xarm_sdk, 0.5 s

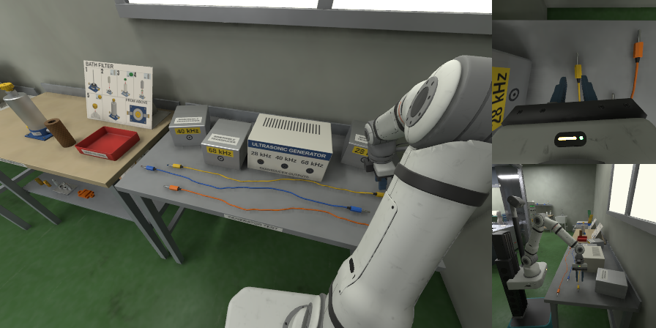R 506 -258 61, -1 -40 -92, -100 5 -1, 28. Base. Camera 6 159 576, 72 8 -69, 11 -99 0
arm.set_servo_cartesian([505.8, -257.5, 60.9, -179.5, -23.4, -93.1])
arm.set_gripper_position(218)
base.move(0.0, 0.0, 0.0)

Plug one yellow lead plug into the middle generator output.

arm.set_servo_cartesian([495.2, -272.5, 20.9, -179.6, -23.4, -94.3])
base.move(-0.1, 0.0, 0.0)
